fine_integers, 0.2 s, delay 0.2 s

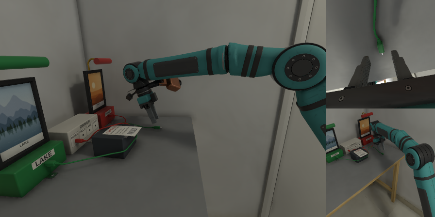R 871 -14 51, -33 -11 -94, 31 -95 1, 42. Camera 507 595 308, 45 -85 -28, -89 -46 -2
87070,-1395,5138,29968,4788,-5304,4190

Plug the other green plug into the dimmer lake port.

87052,-1526,3631,30029,4551,-5342,3390
